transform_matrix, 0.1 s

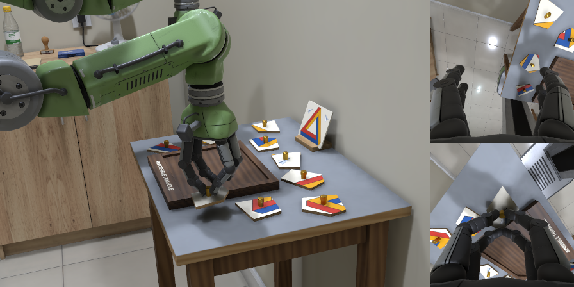R 377 -140 53, 0 0 -100, -75 66 0, 5, tips 18 -11 146, 18 11 145, -18 5 144, -18 -5 144. L 454 295 146, 0 0 -100, 22 -98 0, 126, tips 18 74 147, 18 -74 147, -18 -74 147, -18 74 147. Base. Camera 171 -955 462, 24 90 -37, 96 -28 -6
right matrix: -0.658 -0.753 0.002 0.377 -0.753 0.658 -0.002 -0.140 0.001 -0.003 -1.000 0.053; gripper: 0.005; thumb: 0.018 -0.011 0.146; index: 0.018 0.011 0.145; middle: -0.018 0.005 0.144; ring: -0.018 -0.005 0.144
left matrix: 0.976 0.216 0.002 0.454 0.216 -0.976 -0.003 0.295 0.001 0.003 -1.000 0.146; gripper: 0.126; thumb: 0.018 0.074 0.147; index: 0.018 -0.074 0.147; middle: -0.018 -0.074 0.147; ring: -0.018 0.074 0.147
base: 0.000 0.000 0.000

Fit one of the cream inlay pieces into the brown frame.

right matrix: -0.338 -0.941 0.001 0.399 -0.941 0.338 -0.002 -0.081 0.002 -0.001 -1.000 0.056; gripper: 0.000; thumb: 0.018 0.003 0.140; index: 0.018 -0.009 0.136; middle: -0.018 -0.009 0.136; ring: -0.018 0.009 0.136
left matrix: 0.976 0.216 0.002 0.455 0.216 -0.976 -0.004 0.295 0.001 0.004 -1.000 0.146
